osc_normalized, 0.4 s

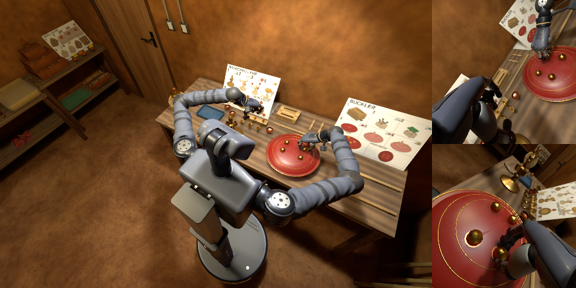R 596 -168 95, 0 0 -100, -6 100 0, 21, tips 15 27 124, 24 63 126, 5 63 125, -10 40 60, -21 39 54. L 490 130 312, 0 0 -100, -89 45 0, 29, tips 16 -17 107, 17 -77 108, 6 -44 74, -10 -40 66, -21 -39 60. Base. Camera -213 -275 1165, 41 44 -80, 60 -79 -12

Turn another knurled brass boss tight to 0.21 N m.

[0.000, 0.000, 0.000, -0.001, 0.005, -0.457, 0.89, 0.000, 0.000, 0.000, 0.000, 0.000, 0.000, 0.000, 0.000, 0.000, 0.001, 0.005, -0.011, -0.002, 0.006, -0.014, 0.000, 0.000, 0.000, 0.000, 0.000, 0.000, 0.40, 0.000, 0.000, 0.000, 0.000, 0.000, 0.000, 0.000, 0.000, 0.000, 0.000, 0.000, 0.000, 0.000, 0.000, 0.000, 0.000, 0.000, 0.000]
